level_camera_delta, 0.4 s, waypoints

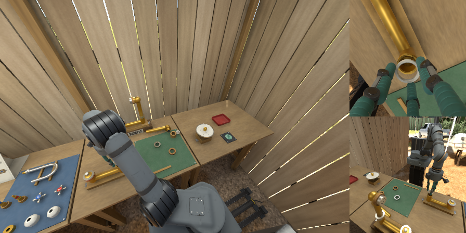R -354 670 357, -1 100 0, -62 0 78, 41. Base. Camera 810, 0 66 75, 100 0 0

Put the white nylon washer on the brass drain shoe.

R501527501500500500496 B500500500
